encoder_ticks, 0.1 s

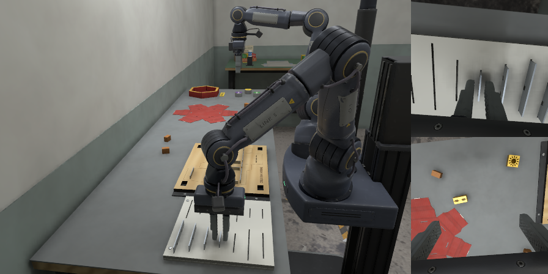R joints -14 1 -19 79 -20 97 -8, 374 -361 276, 0 0 -100, 0 100 0, 110. L joints 48 16 14 101 -25 55 -111, 359 467 20, 0 0 -100, 100 1 0, 14. Torso joints 458. Base. Camera 281 1065 512, 16 -91 -37, -99 -17 -3
1890,2060,1828,2950,1823,3155,1952,110,2588,2226,2210,3201,1763,2670,790,14,458,0,0,2048

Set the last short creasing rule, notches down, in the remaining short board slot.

1890,2060,1828,2951,1822,3155,1953,110,2586,2228,2208,3206,1758,2662,796,14,458,0,0,2048
